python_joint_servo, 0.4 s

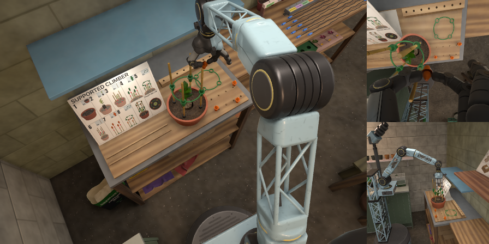R joints 19 34 9 83 -5 63 84, 786 -175 1226, 1 1 -100, -7 -100 -1, 19, tips 0 -24 159, 30 102 173, 0 18 160, -30 101 173. Torso joints 638. Base. Camera 209 182 2051, 40 -16 -90, -44 -90 -3
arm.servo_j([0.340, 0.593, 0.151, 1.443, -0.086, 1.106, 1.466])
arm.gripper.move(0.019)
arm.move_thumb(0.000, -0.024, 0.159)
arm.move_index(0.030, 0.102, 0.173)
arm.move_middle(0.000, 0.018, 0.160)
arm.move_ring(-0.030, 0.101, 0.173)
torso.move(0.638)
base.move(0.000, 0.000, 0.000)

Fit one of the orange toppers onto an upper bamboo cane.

arm.servo_j([0.246, 0.558, 0.174, 1.373, -0.093, 1.215, 1.482])
arm.gripper.move(0.004)
arm.move_thumb(0.000, -0.009, 0.151)
arm.move_index(0.030, 0.096, 0.176)
arm.move_middle(0.000, -0.004, 0.147)
arm.move_ring(-0.030, 0.097, 0.175)
